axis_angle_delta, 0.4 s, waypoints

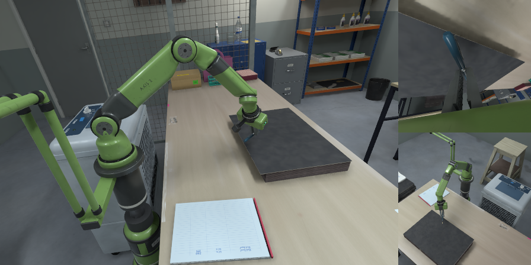R 536 135 122, 28 38 -88, -65 75 12, 10. Camera 254 -634 609, 5 86 -50, 99 -11 -9

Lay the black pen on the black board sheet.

position: 8.8 6.3 -3.0; rotation: -0.75 -0.65 0.11 3.6; gripper: 0.0
